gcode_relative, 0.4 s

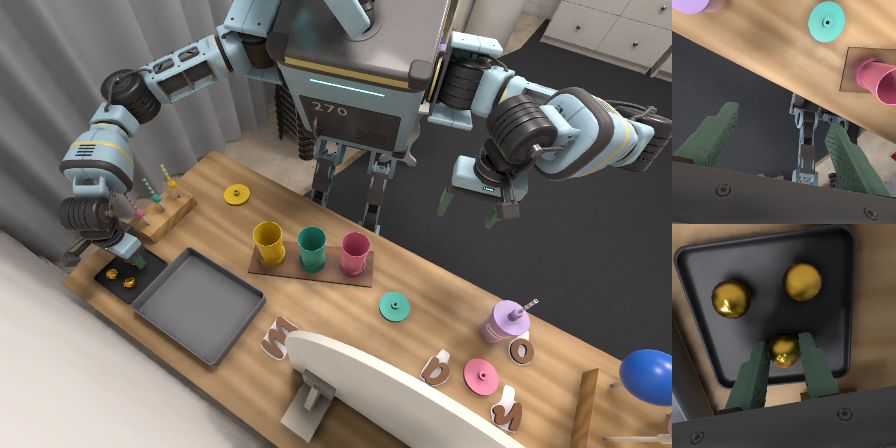R 576 -422 25, 0 -1 -100, -15 -99 0, 28. L 388 301 292, 0 0 -100, 0 -100 0, 80. Base. Camera 814 147 814, -53 -12 -84, -28 96 4

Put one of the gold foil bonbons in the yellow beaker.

T1 G91 G1 X-1.1 Y3.5 Z20.1 A0.0 B0.0 C0.0 S26.2
